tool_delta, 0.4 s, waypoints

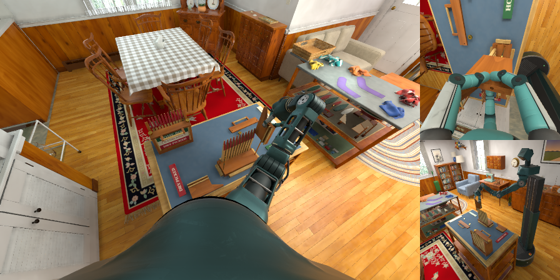R 294 538 495, -19 96 19, -5 18 -98, 10, tips 0 -9 148, 7 4 150, -20 11 152. Base. Camera 1726, 0 81 59, 100 0 0

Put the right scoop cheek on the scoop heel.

R502502509501500499490t500505497i486491490m520488489
